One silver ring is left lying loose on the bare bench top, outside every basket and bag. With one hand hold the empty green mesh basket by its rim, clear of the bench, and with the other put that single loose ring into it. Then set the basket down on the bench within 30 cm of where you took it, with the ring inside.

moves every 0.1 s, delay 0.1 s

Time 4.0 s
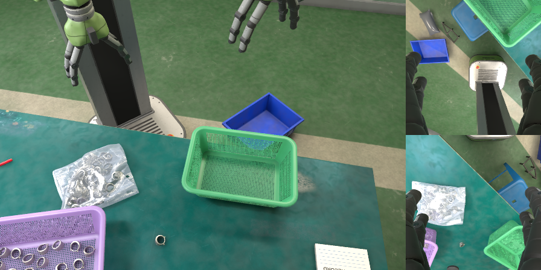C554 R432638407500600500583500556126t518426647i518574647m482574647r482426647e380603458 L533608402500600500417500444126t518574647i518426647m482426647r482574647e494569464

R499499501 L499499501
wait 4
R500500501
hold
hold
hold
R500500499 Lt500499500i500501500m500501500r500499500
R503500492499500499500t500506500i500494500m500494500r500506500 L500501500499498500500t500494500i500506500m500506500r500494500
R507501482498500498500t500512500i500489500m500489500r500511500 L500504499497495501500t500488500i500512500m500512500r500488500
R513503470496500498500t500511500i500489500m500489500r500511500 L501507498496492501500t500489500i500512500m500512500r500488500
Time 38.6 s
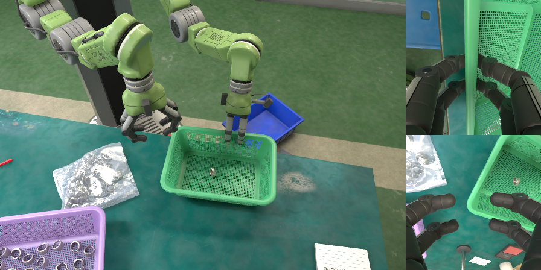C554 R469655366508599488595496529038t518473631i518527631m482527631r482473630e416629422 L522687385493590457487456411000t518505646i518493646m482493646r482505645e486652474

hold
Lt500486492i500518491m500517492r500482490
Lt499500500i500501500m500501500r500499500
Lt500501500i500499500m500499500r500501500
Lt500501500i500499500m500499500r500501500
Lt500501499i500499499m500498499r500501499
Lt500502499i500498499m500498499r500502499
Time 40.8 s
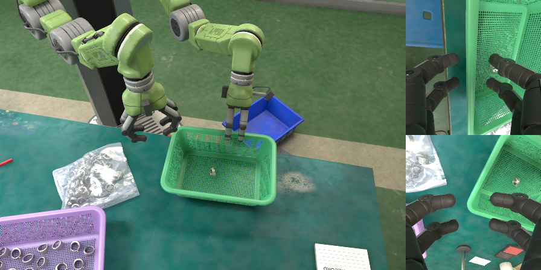C554 R469655366508599488595496529038t518473631i518527631m482527631r482473630e416629422 L522680388493590456487456411037t518527647i518473647m482473647r482527647e487650476

L501469511
L501465509
L500464507
L499470505
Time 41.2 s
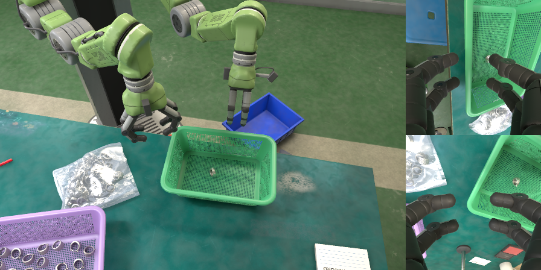C554 R469655366508599488596496529038t518473631i518527631m482527631r482473630e416629422 L523666392493590457487457411037t518527647i518473647m482473647r482527647e488645475

L499479503
L500489501
hold
hold
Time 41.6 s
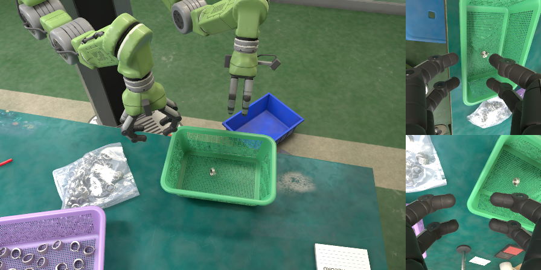C554 R469655366508599488596496529038t518473631i518527631m482527631r482473630e416629422 L523660392493590457487457411037t518527647i518473647m482473647r482527647e489643474

L499500501
hold
hold
L499499501
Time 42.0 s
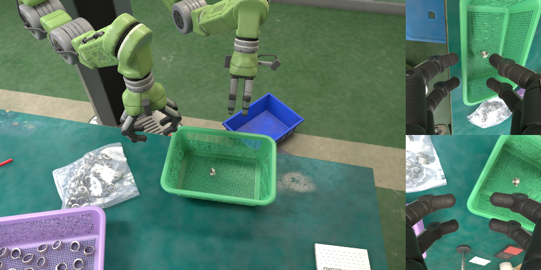C554 R469655366508599488595496529038t518473631i518527631m482527631r482473630e416629422 L523660392493590457487457411037t518527647i518473647m482473647r482527647e489643474

hold
hold
hold
hold
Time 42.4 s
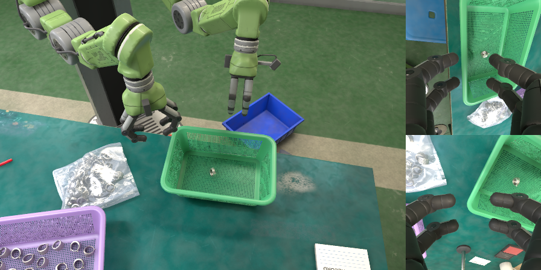C554 R469655366508599488596496529038t518473631i518527631m482527631r482473630e416629422 L523660392493590457487457411037t518527647i518473647m482473647r482527647e489643474

done
